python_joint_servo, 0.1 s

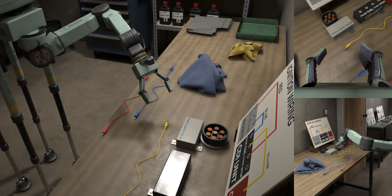R joints -64 104 85 111 93 50 -18, 827 -17 115, 60 -31 -74, -55 -83 -11, 93. Torso joints 579. Base. Camera 1152 -807 712, -35 73 -58, 92 40 -5
arm.servo_j([-1.120, 1.815, 1.479, 1.932, 1.620, 0.880, -0.311])
arm.gripper.move(0.093)
torso.move(0.579)
base.move(0.000, 0.000, 0.000)

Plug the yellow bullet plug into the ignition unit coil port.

arm.servo_j([-0.961, 1.851, 1.493, 1.723, 1.409, 1.069, 0.043])
arm.gripper.move(0.053)
